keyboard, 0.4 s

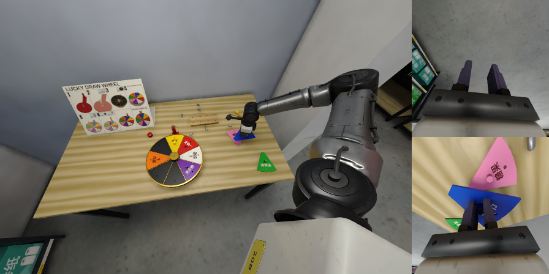R 214 647 451, 0 100 0, 21 0 98, 15. L -351 552 -232, 0 100 0, 100 0 -6, 34. Base. Head -56 57. Camera 739, 0 83 55, 100 0 0

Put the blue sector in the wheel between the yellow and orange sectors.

R> a108 r20 s19 q26 x5
